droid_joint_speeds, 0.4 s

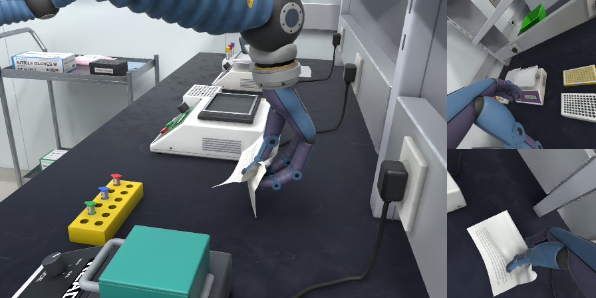R joints -4 120 -4 90 114 -63 33, 612 -739 81, -37 24 -90, 75 -48 -44, 1, tips 22 33 144, 23 50 142, 6 49 142, -11 50 137. L joints 104 13 -67 82 56 -98 60, 842 -83 245, 0 0 -100, -100 0 0, 116, tips 15 27 139, 23 -111 142, 6 -111 142, -10 -112 137. Torso joints 225. Camera 239 -1185 373, 52 75 -40, 83 -56 2

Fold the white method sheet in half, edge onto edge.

[-0.33, 0.00, 0.20, -0.28, 0.41, -0.57, -0.27, 1.00, 0.000, 0.000, 0.000, 0.000, 0.000, 0.000, 0.000, 0.000, 0.000, 0.000, 0.000, 0.000, 0.00, 0.00, 0.00, 0.00, 0.00, 0.00, 0.00, 0.00, 0.000, 0.000, 0.000, 0.000, 0.000, 0.000, 0.000, 0.000, 0.000, 0.000, 0.000, 0.000, 0.000]
